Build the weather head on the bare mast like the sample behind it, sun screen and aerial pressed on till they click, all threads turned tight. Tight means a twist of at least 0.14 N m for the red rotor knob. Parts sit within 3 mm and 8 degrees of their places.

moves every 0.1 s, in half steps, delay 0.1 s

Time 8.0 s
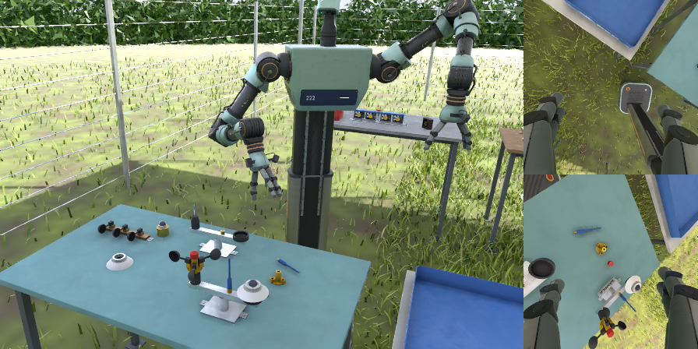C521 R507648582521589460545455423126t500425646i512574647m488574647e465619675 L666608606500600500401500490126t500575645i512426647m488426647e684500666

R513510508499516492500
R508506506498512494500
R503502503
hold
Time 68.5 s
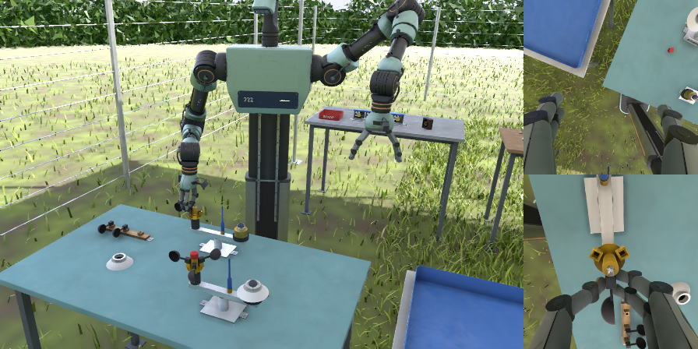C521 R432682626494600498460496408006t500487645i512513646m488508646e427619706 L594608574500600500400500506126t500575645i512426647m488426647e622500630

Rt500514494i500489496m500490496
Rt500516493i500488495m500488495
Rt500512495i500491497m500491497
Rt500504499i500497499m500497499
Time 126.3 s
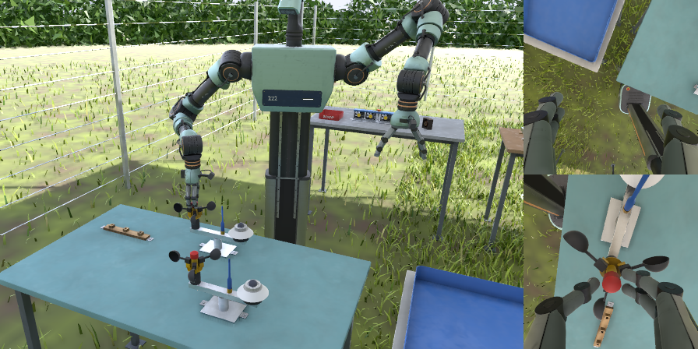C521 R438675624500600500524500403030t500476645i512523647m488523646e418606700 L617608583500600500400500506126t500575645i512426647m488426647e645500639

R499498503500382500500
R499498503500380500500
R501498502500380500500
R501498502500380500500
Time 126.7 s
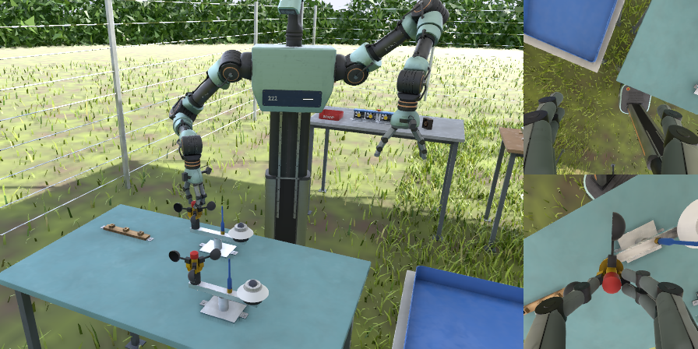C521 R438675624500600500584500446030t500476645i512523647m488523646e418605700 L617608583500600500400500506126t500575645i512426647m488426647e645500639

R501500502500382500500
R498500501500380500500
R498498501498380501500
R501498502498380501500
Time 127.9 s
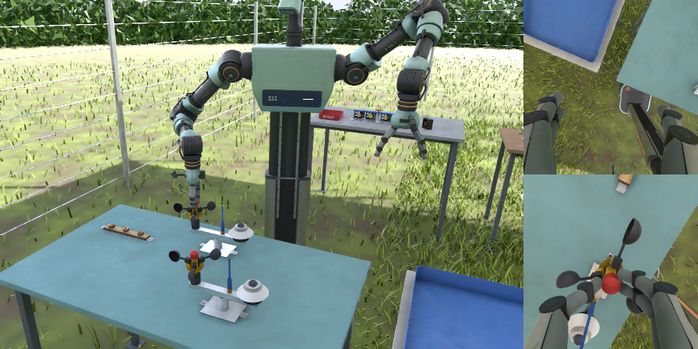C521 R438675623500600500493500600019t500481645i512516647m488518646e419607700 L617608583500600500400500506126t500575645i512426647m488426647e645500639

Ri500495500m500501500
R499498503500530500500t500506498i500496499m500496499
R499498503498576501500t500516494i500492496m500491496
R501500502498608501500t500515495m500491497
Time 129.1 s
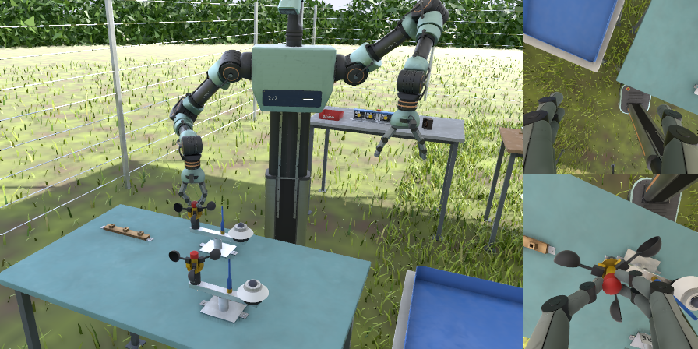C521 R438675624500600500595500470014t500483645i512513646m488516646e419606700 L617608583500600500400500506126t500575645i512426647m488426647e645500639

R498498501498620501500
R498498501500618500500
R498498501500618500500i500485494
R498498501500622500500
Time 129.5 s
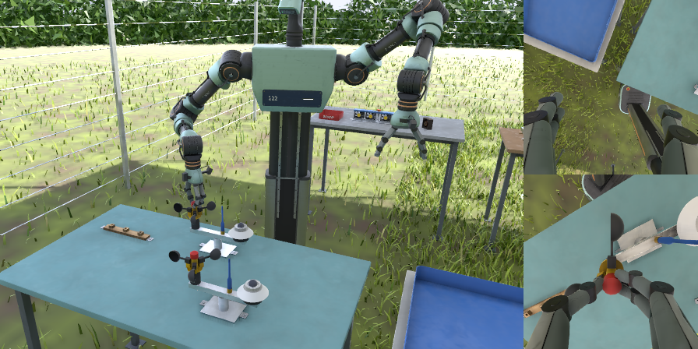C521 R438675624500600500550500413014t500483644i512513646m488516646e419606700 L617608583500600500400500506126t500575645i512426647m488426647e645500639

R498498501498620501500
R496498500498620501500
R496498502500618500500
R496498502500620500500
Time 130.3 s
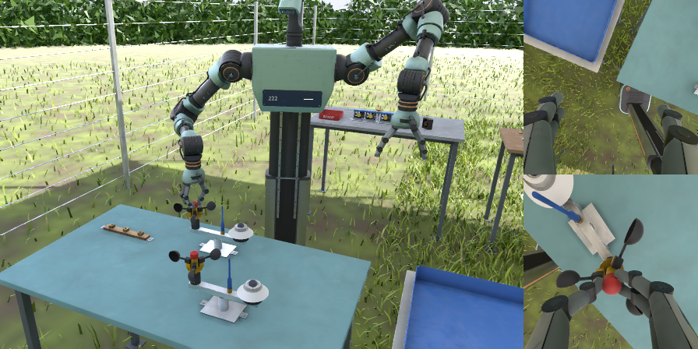C521 R439675623500600500404500472014t500483645i512513646m488516646e419606700 L617608583500600500400500506126t500575645i512426647m488426647e645500639

R496498505500620500500
R497498504500620500500
R497498504500618500500t500511496i500492497m500492497
R498498505500618500500t500501500i500499500m500499500
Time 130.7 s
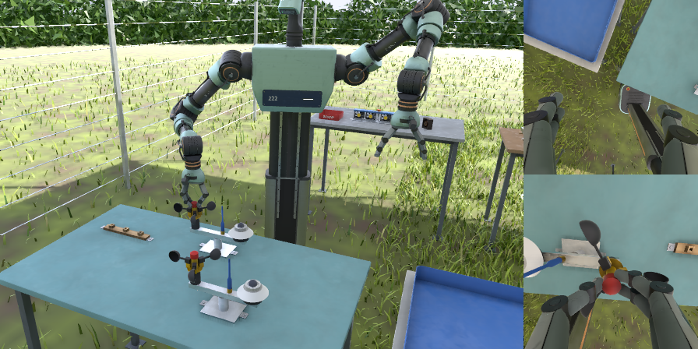C521 R438675623500600499411500545014t500483645i512513646m488516646e419606700 L617608583500600500400500506126t500575645i512426647m488426647e645500639

R498498505500602500500t500499500i500501500m500501500
R500498504500560500500t500498500i500503500m500503500
R499500503500504500500t500497500i500504500m500504500
R499500503500442500500t500496500i500508500m500505500
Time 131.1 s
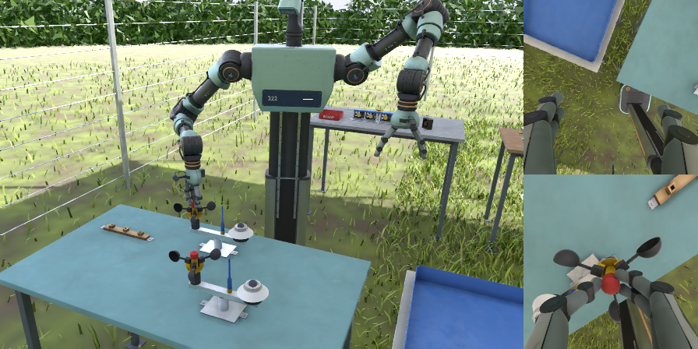C521 R438675623500600500447500585021t500479645i512516646m488518646e419606700 L617608583500600500400500506126t500575645i512426647m488426647e645500639

R499498503500400500500t500495500i500508500
R501498502500382500500t500497500m500503500
R501498502500378500500t500499500
R501498502500380500500
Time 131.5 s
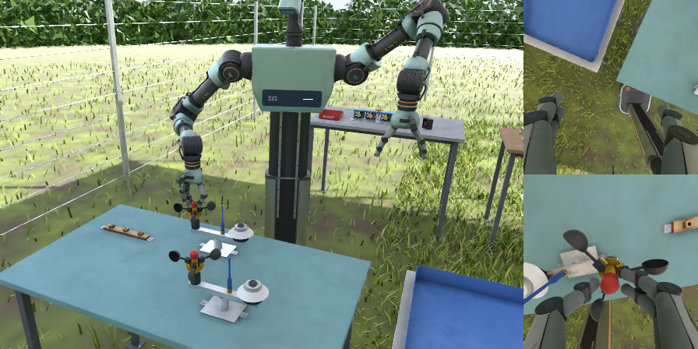C521 R438675623500600500406500534030t500475645i512523646m488522646e418606700 L617608583500600500400500506126t500575645i512426647m488426647e645500639

R501498502500382500500
R499498503500380500500
R499500503500380500500
R499500503500382500500
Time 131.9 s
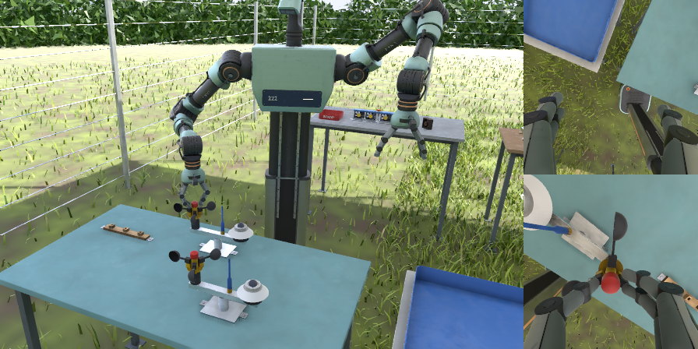C521 R438675624500600500413500451031t500475645i512523646m488523646e418606700 L617608583500600500400500506126t500575645i512426647m488426647e645500639

R501498502498382501500
R501498502498382501500
R499498503500378500500
R499498503501382502500
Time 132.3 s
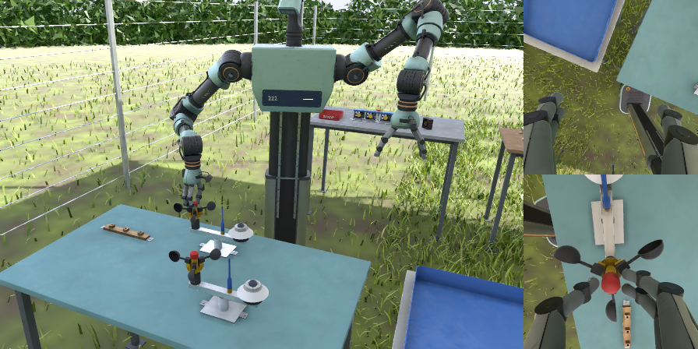C521 R438675624500600500490500400031t500475645i512523646m488523646e418606700 L617608583500600500400500506126t500575645i512426647m488426647e645500639

R499498503501382502500
R501498502500380500500
R499498503500380500500
R499500503500380500500
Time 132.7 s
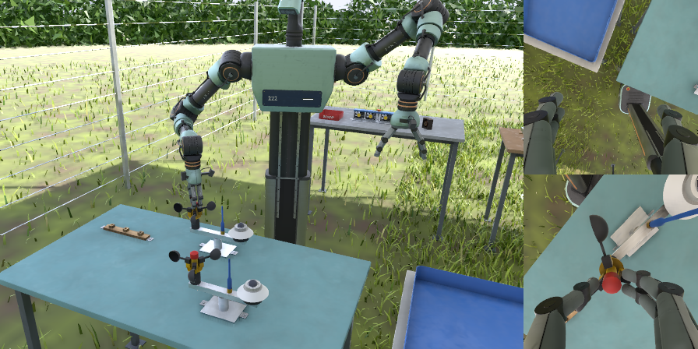C521 R438675624500600500568500427031t500475645i512523646m488523646e418606700 L617608583500600500400500506126t500575645i512426647m488426647e645500639

R499500503500378500500
R500498500500380500500
R500498500500382500500
R501498502500380500500
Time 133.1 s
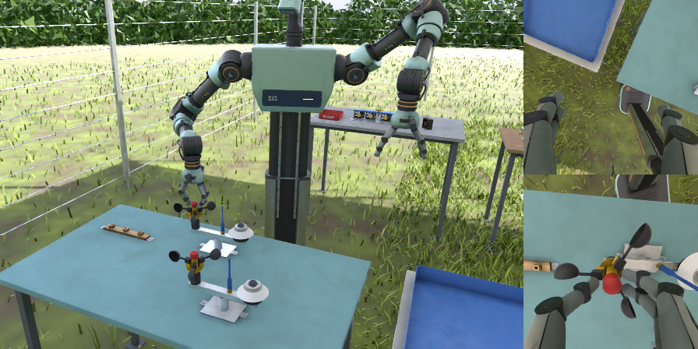C521 R438675623500600500600500503031t500475645i512523646m488523646e418606700 L617608583500600500400500506126t500575645i512426647m488426647e645500639

R501498502500380500500
R501498502500380500500
R499498503498382501500
R499498503498380501500t500505500i500496500m500496500
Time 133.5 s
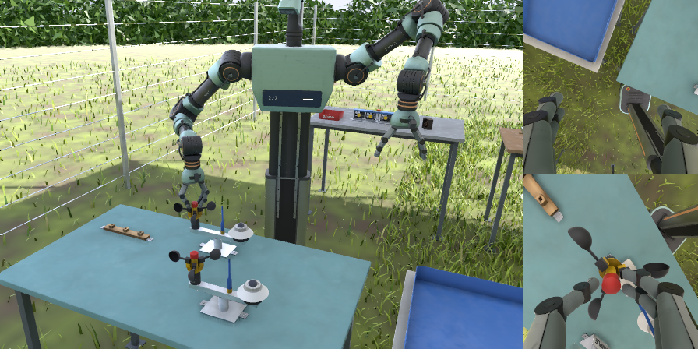C521 R438675623500600500570500571031t500475645i512523646m488523646e418606700 L617608583500600500400500506126t500575645i512426647m488426647e645500639

R501498502501382502500
R501500502501390502500t500505500i500496500m500496500
R501500502500428500500t500505500i500496500m500496500
R501498502500472500500t500501500i500496500m500496500
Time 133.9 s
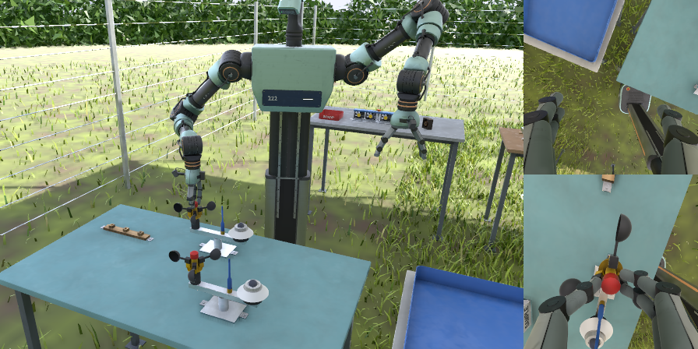C521 R438675623500600500495500600021t500480646i512519646m488518646e419606700 L617608583500600500400500506126t500575645i512426647m488426647e645500639

R501498502t500499500i500496500m500496500
Ri500496500m500501500
Ri500496500
Ri500496500
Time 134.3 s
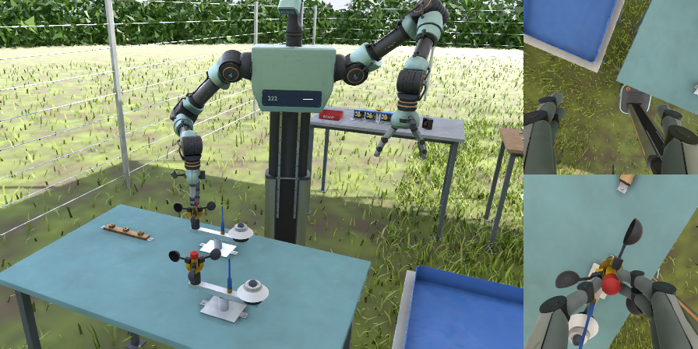C521 R438675623500600500493500600020t500479646i512515646m488518647e419607700 L617608583500600500400500506126t500575645i512426647m488426647e645500639

Rt500504499i500498500m500498500
Rt500510497i500495498m500493498
R503500501t500511496i500494497m500492498
Rt500511496i500492497m500493498
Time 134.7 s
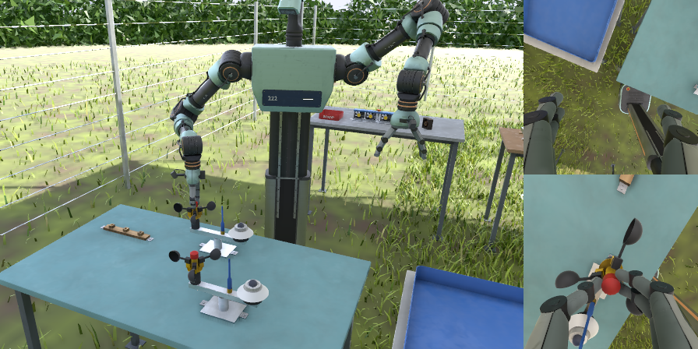C521 R438675623500600500494500600017t500482645i512514646m488516646e419607700 L617608583500600500400500506126t500575645i512426647m488426647e645500639

R502498504t500512495i500490496m500491497
Rt500514494i500489495m500489496
R502498504500524500500t500517493i500487494m500487495
R502498504499570498500t500519492i500486494m500486495
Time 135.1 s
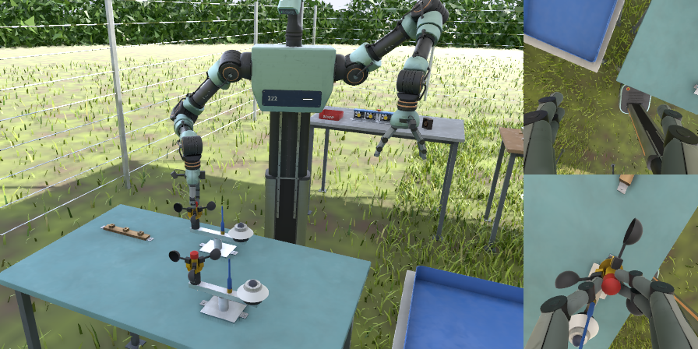C521 R438675623500600500500500600015t500482645i512513646m488516646e419607700 L617608583500600500400500506126t500575645i512426647m488426647e645500639

R502498504499604498500t500519491i500486494m500485494
R501498502500620500500
R501498502500618500500
R503498501498618501500t500518493i500487495m500486495
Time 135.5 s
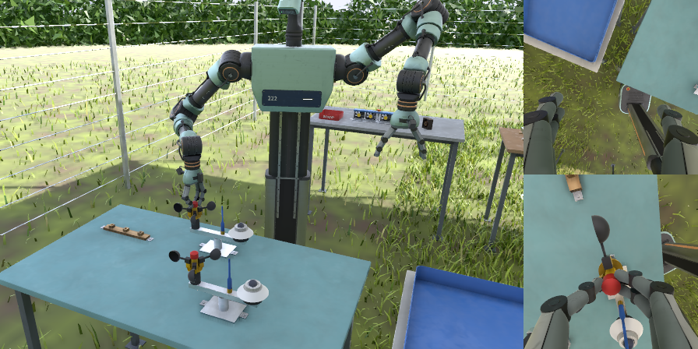C521 R438676624500600500578500563015t500482645i512513646m488516646e419606700 L617608583500600500400500506126t500575645i512426647m488426647e645500639

R501498502500618500500t500513495i500490496m500489496
R501498502500620500500
R500498500500618500500t500516493i500488495m500487495
R500498500498622501500t500513495i500491496m500490496
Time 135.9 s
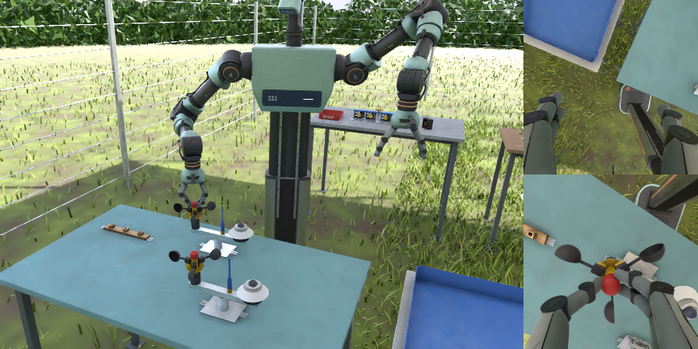C521 R438676624500600500600500494015t500482645i512513646m488516646e419607700 L617608583500600500400500506126t500575645i512426647m488426647e645500639

R500498500500620500500t500515494i500489496m500488496
R498498501500618500500t500517493i500487495m500486495
R498498501500620500500t500516493i500488495m500487495
R498498501498622501500t500518492i500486494m500485494
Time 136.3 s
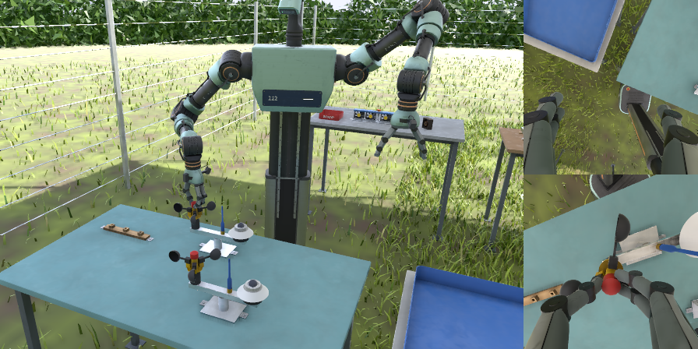C521 R439676624500600500561500420015t500482645i512513646m488516646e419607700 L617608583500600500400500506126t500575645i512426647m488426647e645500639

R498498501498620501500t500519492
R498498501500618500500
R496498502500620500500
R496498502500618500500
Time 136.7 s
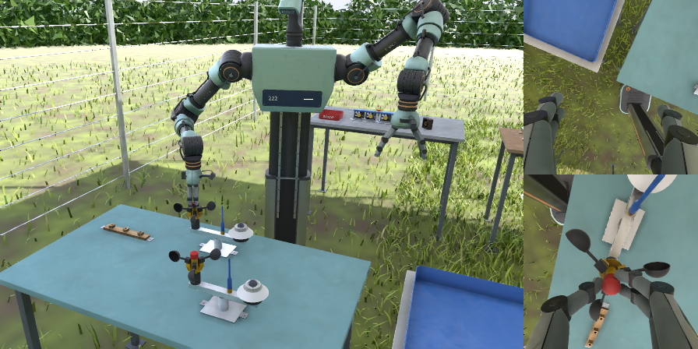C521 R439676623500600500479500402015t500482645i512513646m488516646e419607700 L617608583500600500400500506126t500575645i512426647m488426647e645500639

R497498504500618500500
R497498504500618500500
R497498504500620500500
R497498504500622500500
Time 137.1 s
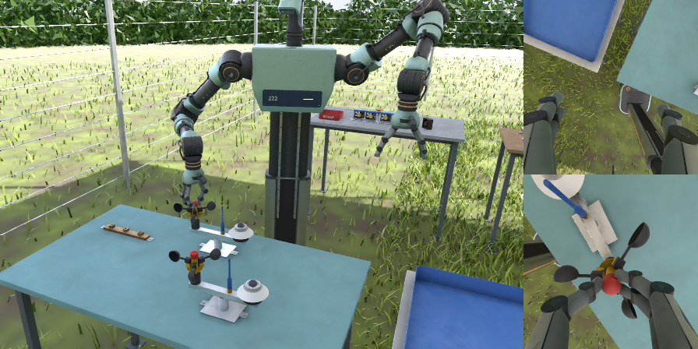C521 R439676623500600500408500461015t500482645i512513646m488516646e419607700 L617608583500600500400500506126t500575645i512426647m488426647e645500639

R498498505500620500500
R498498505500618500500
R498498505500618500500
R500498504500620500500t500511496i500491497m500490497
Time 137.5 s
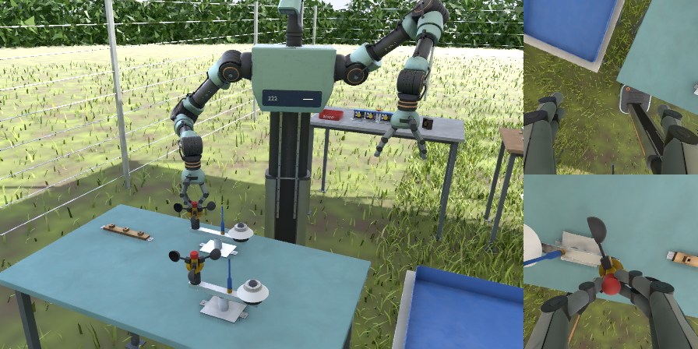C521 R438676623500600500410500544015t500482645i512513646m488516646e419607700 L617608583500600500400500506126t500575645i512426647m488426647e645500639

R500498504500618500500t500502500i500498500m500498500
R500498504500604500500t500499500i500501500m500501500
R500500504500562500500t500498500i500502500m500502500
R502500504500510500500t500497499i500504499m500504499
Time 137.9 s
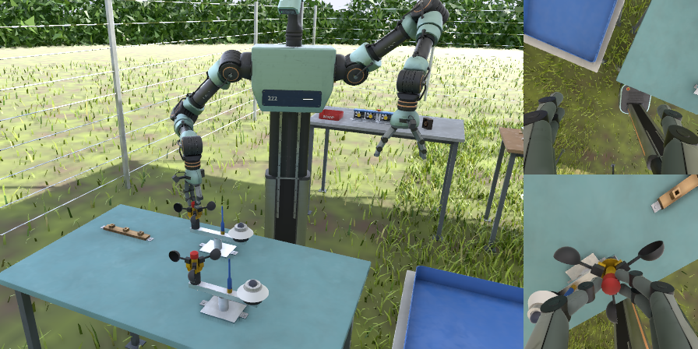C521 R438676623500600500449500586019t500480646i512515646m488518646e419607700 L617608583500600500400500506126t500575645i512426647m488426647e645500639

R502498504500448500500t500496500i500507500m500505500
R501498502500404500500t500496500i500508500
R499498503500382500500t500498500
R499500503500378500500
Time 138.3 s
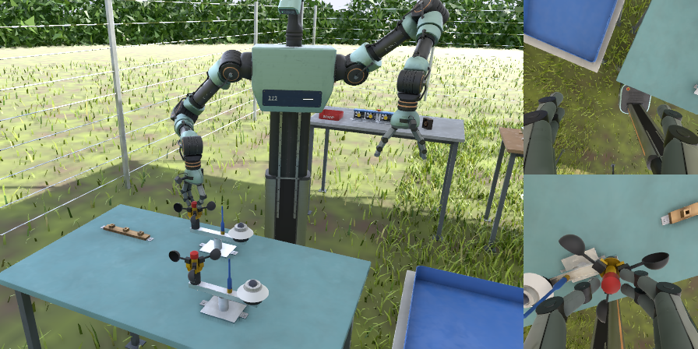C521 R438676624500600500407500536029t500476645i512523646m488522646e419607700 L617608583500600500400500506126t500575645i512426647m488426647e645500639

R499498503500382500500m500501500
R501498502500382500500
R501498502500382500500
R501498502500380500500
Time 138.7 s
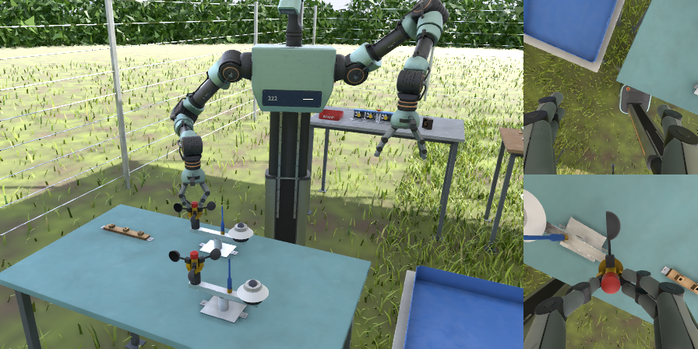C521 R438676624500600500407500463030t500476645i512524646m488523646e419607700 L617608583500600500400500506126t500575645i512426647m488426647e645500639

R499498503500380500500
R499498503500380500500
R499500503500382500500
R499500503500382500500
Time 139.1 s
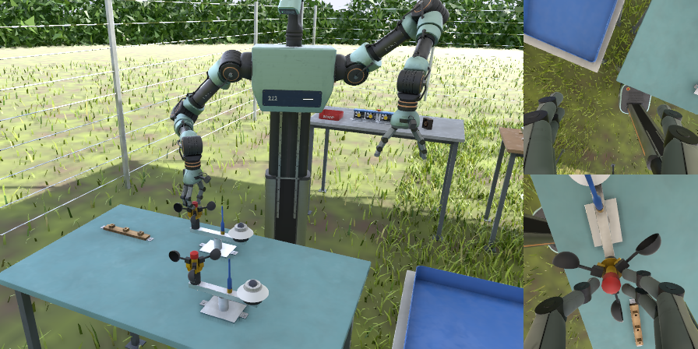C521 R438676624500600500468500405030t500476645i512524646m488523646e419607700 L617608583500600500400500506126t500575645i512426647m488426647e645500639

R501498502500382500500
R501498502500382500500
R501498502498382501500
R499498503500380500500
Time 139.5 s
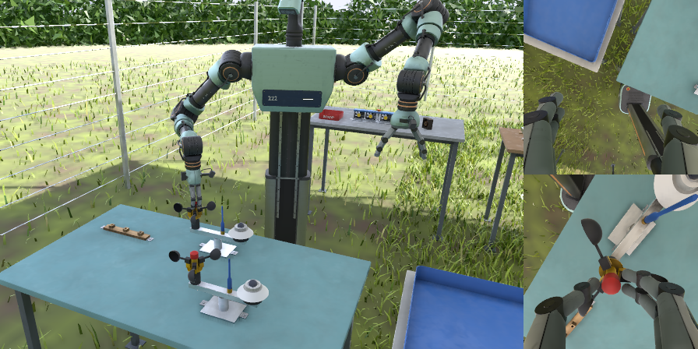C521 R438676624500600500559500419030t500476645i512524646m488523646e419607700 L617608583500600500400500506126t500575645i512426647m488426647e645500639

R499498503500382500500
R498498501500382500500
R498500501500382500500
R500500500500380500500
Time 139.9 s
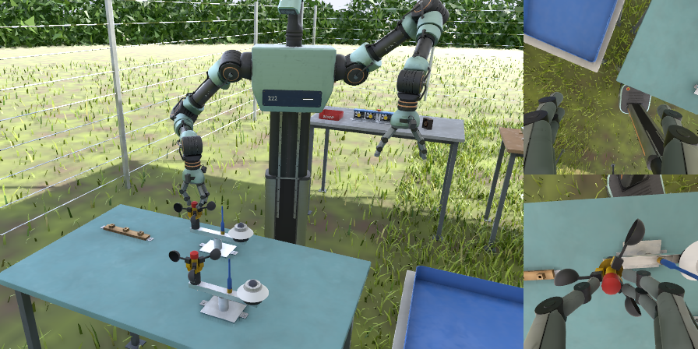C521 R438676623500600500600500491030t500476645i512524646m488523646e419606700 L617608583500600500400500506126t500575645i512426647m488426647e645500639

R501498502500378500500
R501498502498382501500
R501498502498380501500
R501498502500382500500
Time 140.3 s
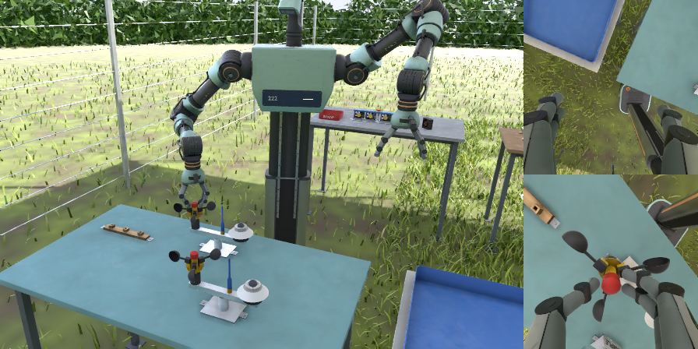C521 R438676623500600499580500561030t500476645i512524646m488523646e419606700 L617608583500600500400500506126t500575645i512426647m488426647e645500639

R499498503501380502500t500503500i500497500m500496500
R499500503500380500500t500504500i500496500
R501498502500386500500t500504500m500496500
R501498502500424500500t500504500i500496500m500496500
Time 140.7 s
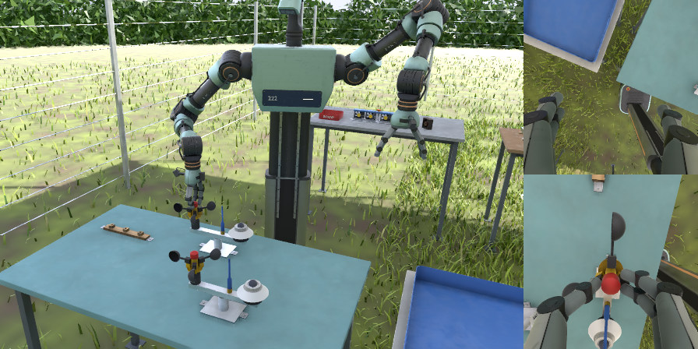C521 R438676623500600500499500600023t500479645i512520646m488519646e419607700 L617608583500600500400500506126t500575645i512426647m488426647e645500639

R501498502500468500500t500499500i500496500m500496500
Rm500496500
Ri500496500m500496500
Rm500501500
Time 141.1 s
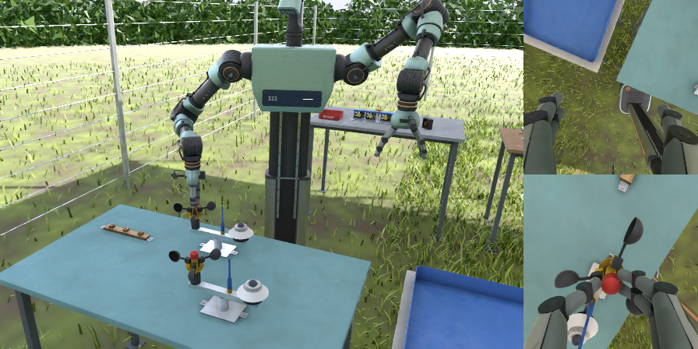C521 R438676623500600500493500600021t500478645i512516646m488515647e419607700 L617608583500600500400500506126t500575645i512426647m488426647e645500639

Ri500496500m500501500
Rt500503499i500499499m500497499
Rt500510497i500494498m500491498
hold
Rt500510496i500492497m500491497
Rt500512496i500491497m500490496
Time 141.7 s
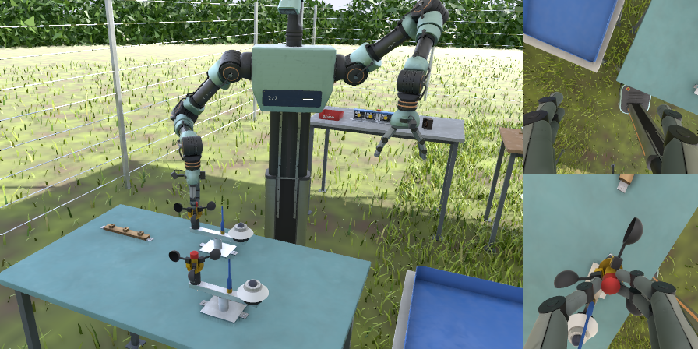C521 R438676623500600500493500600017t500480645i512515646m488514647e419607700 L617608583500600500400500506126t500575645i512426647m488426647e645500639

R501498502498506501500t500513495i500490496m500489495
R501498502498544501500i500489496m500488495
R501498502500588500500t500513495
R499498503500612500500m500489496
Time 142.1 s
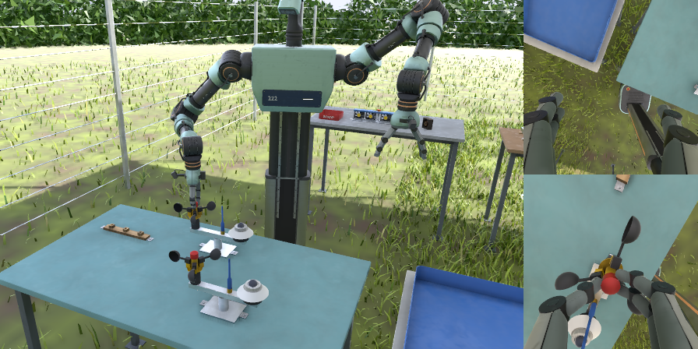C521 R438676623500600500513500599016t500481645i512514646m488514646e419607700 L617608583500600500400500506126t500575645i512426647m488426647e645500639

R498498501500620500500
R498498501500618500500
R499498503500618500500t500514495m500488496
R499498503500620500500t500516493i500487495m500486494
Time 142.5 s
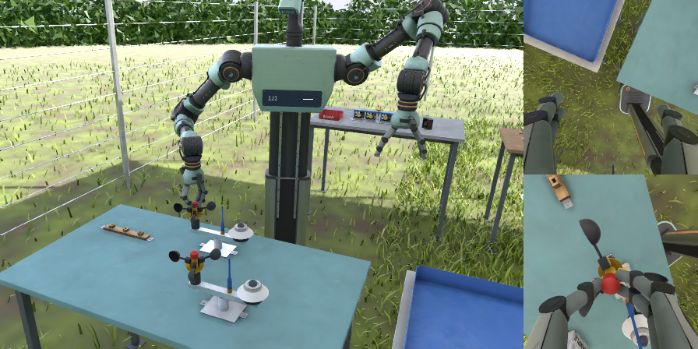C521 R438676623500600500589500546016t500481645i512514646m488514646e419607700 L617608583500600500400500506126t500575645i512426647m488426647e645500639

R499498503500618500500t500518493i500486495m500485494
R499498503498620501500t500513495i500490496m500489495
R499498503498618501500t500515495i500488496m500487495
R499498503500622500500t500512495i500489496m500488495
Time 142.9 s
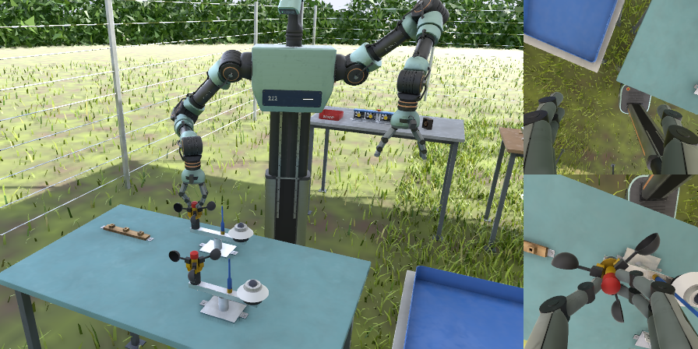C521 R438676623500600500597500475016t500481645i512514646m488514646e419607700 L617608583500600500400500506126t500575645i512426647m488426647e645500639

R499498503500620500500
R499500503500620500500t500514494
R499498503500620500500t500516494i500487495m500486495
R499498503499620498500t500513495i500489496m500488496
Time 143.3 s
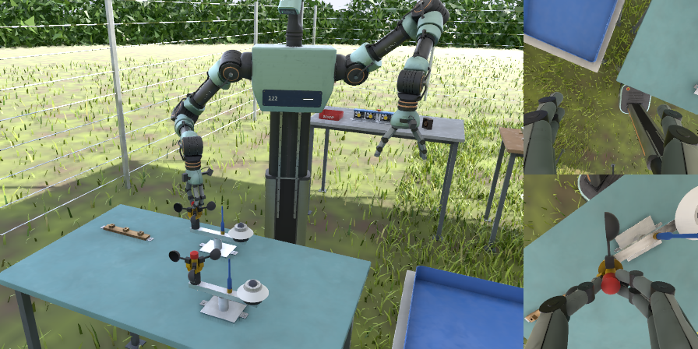C521 R438676623500600500544500410016t500481645i512514646m488514646e420607700 L617608583500600500400500506126t500575645i512426647m488426647e645500639

R499498503500620500500
R499498503500620500500
R499500503500620500500t500515494i500488495m500487494
R500500504500618500500t500513495i500489496m500489495
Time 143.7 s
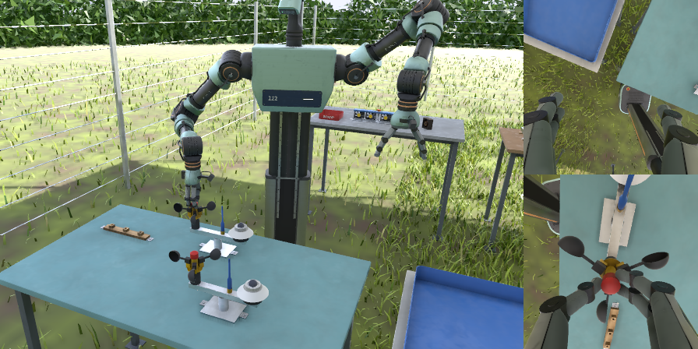C521 R438676623500600500461500408016t500481645i512514646m488514646e419607700 L617608583500600500400500506126t500575645i512426647m488426647e645500639

R500498504500618500500t500515494i500488495m500487494
R500498504500620500500t500518492i500485494m500485493
R499500503500620500500t500519492m500484493
R502498504500618500500
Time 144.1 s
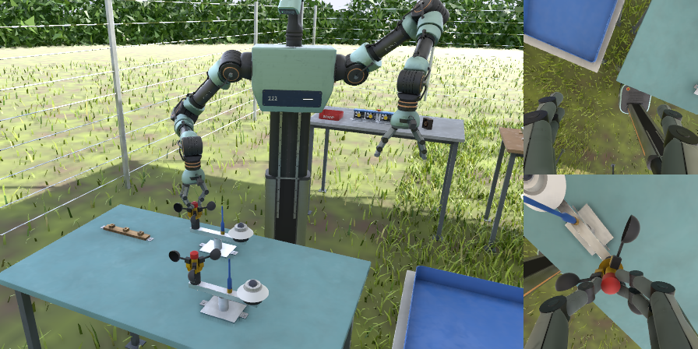C521 R438676623500600500405500469015t500481645i512514646m488513646e419607700 L617608583500600500400500506126t500575645i512426647m488426647e645500639

R502498504498620501500
R501498502500618500500t500517493i500487495m500486494
R501498502499618498500t500508497i500494498m500494498
R501498502500618500500t500499500i500501500m500501500
